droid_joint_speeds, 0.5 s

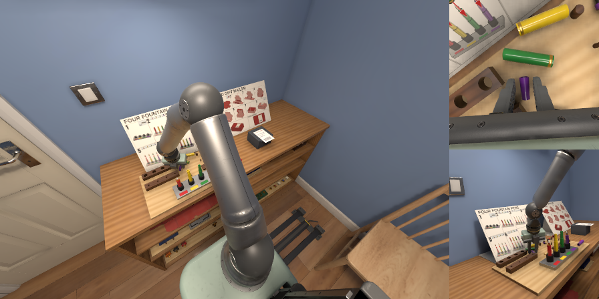R joints 6 36 19 112 -49 29 82, 569 41 29, 25 -15 -96, -52 -86 0, 26. Torso joints 476. Base. Camera 1 107 689, 59 -37 -71, -53 -85 0

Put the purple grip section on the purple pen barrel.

[-0.02, 0.00, -0.02, 0.01, -0.02, -0.01, 0.03, 0.83, 0.000, 0.000, 0.000, 0.000]
